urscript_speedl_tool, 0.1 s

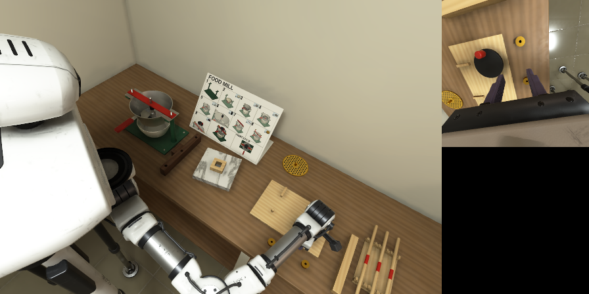R 357 866 319, 12 99 5, -53 11 -84, 46. Base. Camera 1786, 6 77 64, 100 -8 0

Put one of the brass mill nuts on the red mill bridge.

speedl(in_tool([0.140, 0.045, 0.163, -0.23, -0.21, 0.00]), a=5)
rq_move(148)
set_base([0.000, 0.000, 0.00])
